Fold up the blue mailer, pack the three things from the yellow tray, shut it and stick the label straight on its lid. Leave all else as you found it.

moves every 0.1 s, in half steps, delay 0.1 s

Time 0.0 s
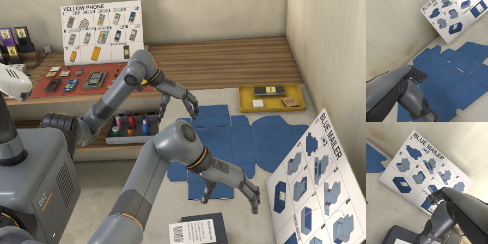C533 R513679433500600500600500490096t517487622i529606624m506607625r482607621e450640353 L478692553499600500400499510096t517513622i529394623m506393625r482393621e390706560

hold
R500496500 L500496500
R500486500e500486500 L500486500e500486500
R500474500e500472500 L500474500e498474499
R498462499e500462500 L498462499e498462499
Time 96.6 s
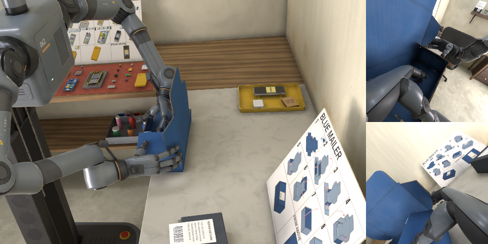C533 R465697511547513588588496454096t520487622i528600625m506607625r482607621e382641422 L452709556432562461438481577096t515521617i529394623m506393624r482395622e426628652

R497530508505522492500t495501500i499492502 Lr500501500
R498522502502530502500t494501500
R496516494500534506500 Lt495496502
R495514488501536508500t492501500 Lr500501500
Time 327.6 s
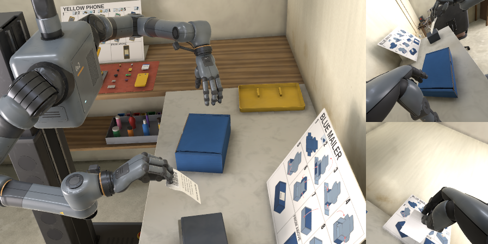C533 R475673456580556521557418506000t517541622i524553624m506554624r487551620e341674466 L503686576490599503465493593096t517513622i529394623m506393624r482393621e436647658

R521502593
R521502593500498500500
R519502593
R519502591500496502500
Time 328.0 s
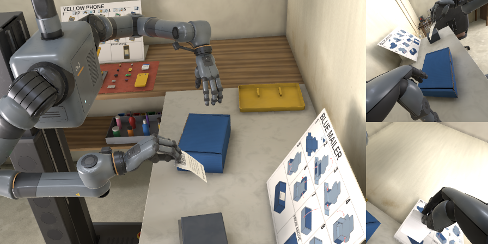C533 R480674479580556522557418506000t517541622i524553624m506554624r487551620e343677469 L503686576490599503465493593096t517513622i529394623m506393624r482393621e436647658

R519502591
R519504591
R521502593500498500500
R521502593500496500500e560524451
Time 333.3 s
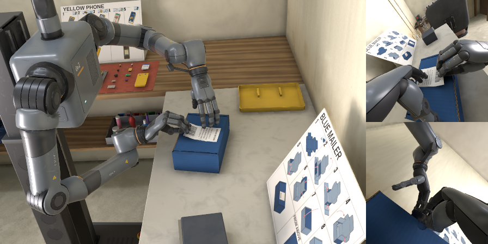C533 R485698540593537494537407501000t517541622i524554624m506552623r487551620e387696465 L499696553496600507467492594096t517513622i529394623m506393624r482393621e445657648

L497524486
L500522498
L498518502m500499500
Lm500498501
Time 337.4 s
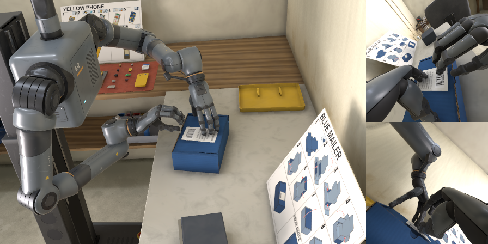C533 R478693541589544495544410500028t517524624i526569625m506569624r485569621e380695466 L499699550502600505467496594096t517513622i529394623m506391624r482393621e444660646

R488496499t500495500i500505500m500505500r500505500 L501510508
R465488495502498502500t500489500i501511500m500511500r499511500 L499506508
R450480474509494507500t500496500i500504500m500504500r500504500 L495496508m500511502
R447478442515488511500t500494500i501505500m500506500r500505500 L489484509506502504500
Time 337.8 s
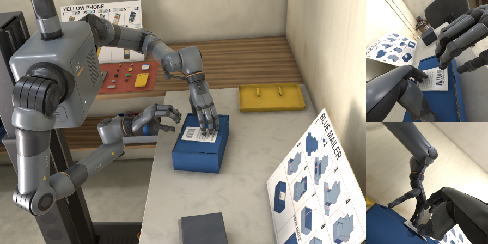C533 R473692540589546497546411499042t517518624i526576625m506576625r485577621e378694464 L499699550501600505467495594096t517513622i529394623m506393625r482393621e444660646

R452476419513480511500t500491500i501509500m500509500r499509500e459428381 L480478506
R457476409507472510500t500485500i501514500m500514500r499514500e477396355 L474484504m500495499
R461476409501466508500t500483500i502516500m500516500r499516500e489364352 L472492506m500492498
R463478411499466508500t500483499i502516500m500517500r499516500e490334368 L473496508
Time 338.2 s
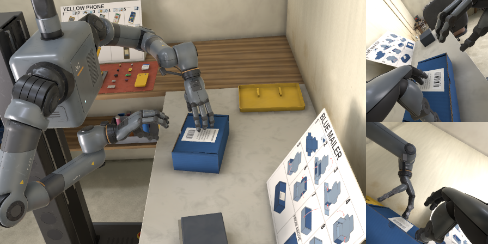C533 R463686523584553516553415501065t517506624i527588625m506588625r484588621e370679440 L494695552500600507467493594096t517513622i529394623m506398626r482393621e443658648

R468482426499472508500t500484498i501515498m500516500r499514500e500334400 L471502510
R476488452498480504500i501509498e519372436 L469512508
R488494473500488502500r499506500e522424470 L475520508m500499500
Re511468487 L488526505
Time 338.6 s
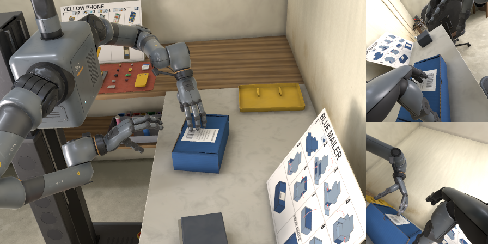C533 R456683510576557531556418513096t517488622i529604624m506606625r482604621e371646418 L488697553500600508467493594096t517513622i529394623m506394625r482393621e439657651

R500500496 L496522500
L500512498
hold
hold
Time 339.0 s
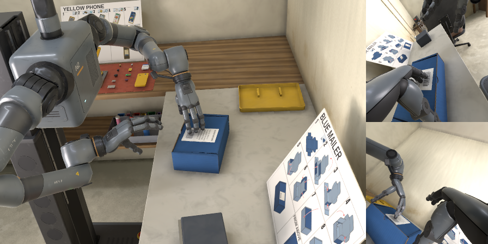C533 R456683510576557532556418513096t517487622i529606624m506606625r482607621e373642416 L487699554501600507467494594096t517513622i529394623m506394624r482393621e437658652

L500508500502500504500
Lm500498500
hold
R500500498 Lm500497500
hold
Lm500497501
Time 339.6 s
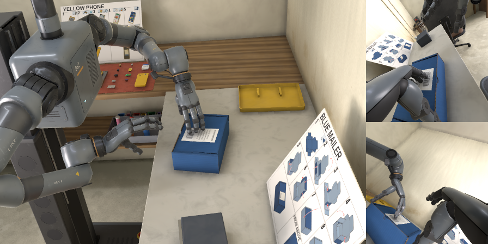C533 R456683509576557532556418513096t517487622i529606624m506606625r482607621e373642416 L487699554501600506467494594096t517513622i529394623m506394624r482393621e437658652

hold
Lm500496501
Lm500496500
hold
Lm500495499
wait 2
L514492497
L531480492
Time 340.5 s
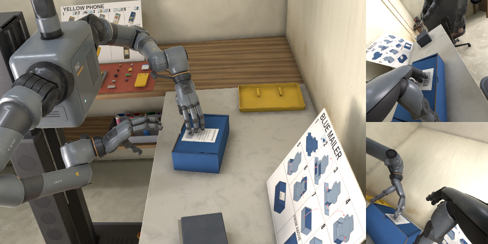C533 R456683509576557532556418513096t517487622i529606624m506606625r482607621e373641416 L487699554501600506467494594096t517513622i529394623m506393624r482393621e437658652

L557480486m500500501
L571492483m500503500
L563504483
L543514489
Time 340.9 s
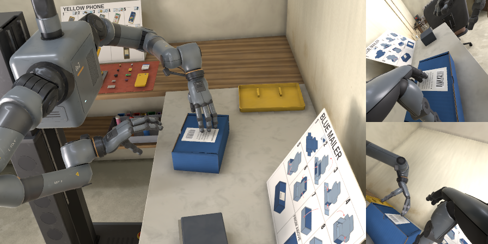C533 R456683509576557532556418513096t517487622i529606624m506606625r482607621e373641416 L499696550499600507468493594096t517513622i529394623m506392625r482393621e445658646

L522520496
L506520500
L500518502
Lm500499501
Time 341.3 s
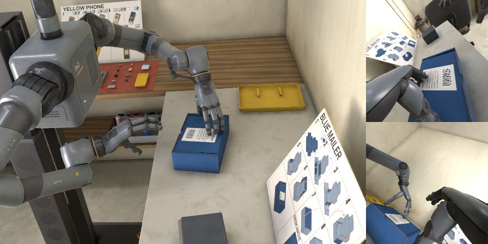C533 R456682509576557532556418513096t517487622i529606624m506606625r482607621e373641416 L503699549501600506468494594096t517513622i529394623m506393624r482393621e447660643

hold
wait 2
Lm500498501
hold
hold
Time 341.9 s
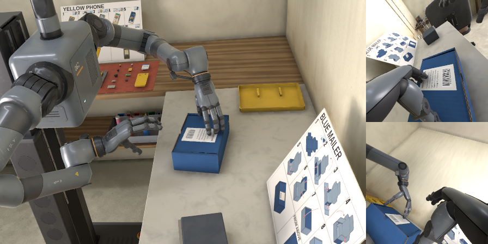C533 R456683509576557532556418513096t517487622i529606624m506606625r482607621e373641416 L503699549501600505468496595096t517513622i529394623m506394624r482393621e447660644

Lm500498501
hold
L500514502
L500500502m500497501
L500474502
L499458518
L494460549502500504500m500501500
L490470575500500506500m500502499
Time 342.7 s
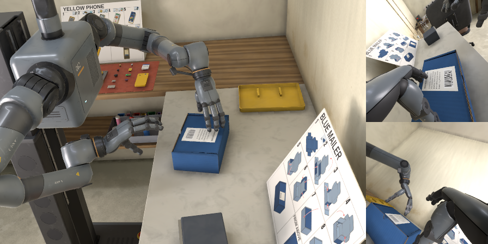C533 R456683509576557532556418513096t517487622i529606624m506606625r482607621e373641416 L503694551500600507468493594096t517513622i529394623m506391625r482393621e448657645

L489476589498500506500
L491482591498500506500
L493484589500500506500
L493482589500500506500
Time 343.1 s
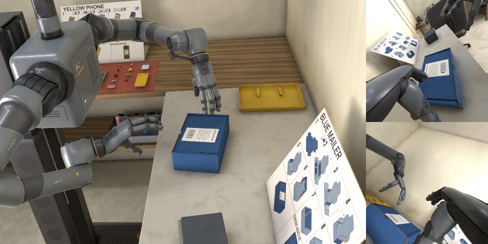C533 R456683509576557532556418513096t517487622i529606624m506606625r482607621e373641416 L501688571495600505468493594096t517513622i529394623m506393624r482393621e435646658

L491480591498500506500
L491480593498500506500
L491482591500500506500
L493486569500500506500
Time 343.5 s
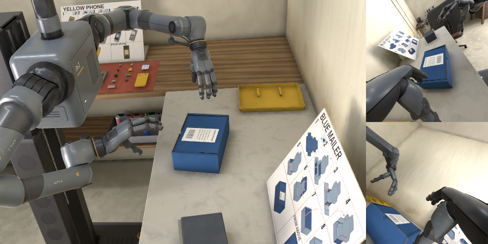C533 R456683509576557532556418513096t517487622i529606624m506606625r482607621e373641416 L499684588492600504468494595096t517513622i529394623m506393624r482393621e426639663

L496494532
hold
hold
hold
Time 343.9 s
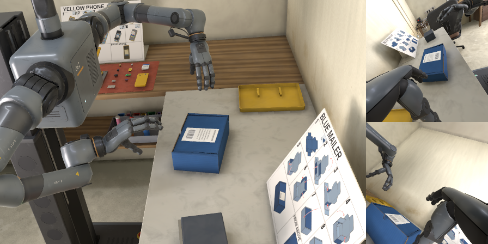C533 R456683509576557532556418513096t517487622i529606624m506606625r482607621e373641416 L498682598490599504468493595096t517513622i529394623m506393624r482393621e421634665

hold
L500500500
hold
hold
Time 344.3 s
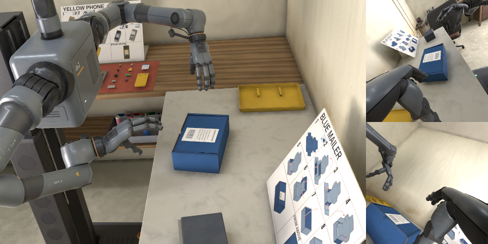C533 R456683509576557532556418513096t517487622i529606624m506606625r482607621e373641416 L498682598490599504468493595096t517513622i529394623m506393624r482393621e422634665

hold
hold
hold
hold
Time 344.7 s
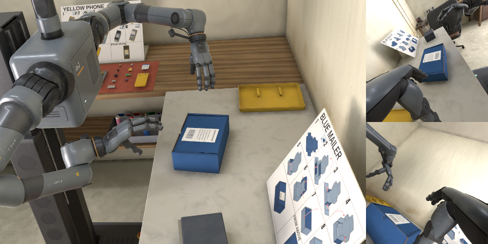C533 R456683509576557532556418513096t517487622i529606624m506606625r482607621e373641416 L498682598490599504468493595096t517513622i529394623m506393624r482393621e422634665

hold
hold
hold
hold
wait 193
done
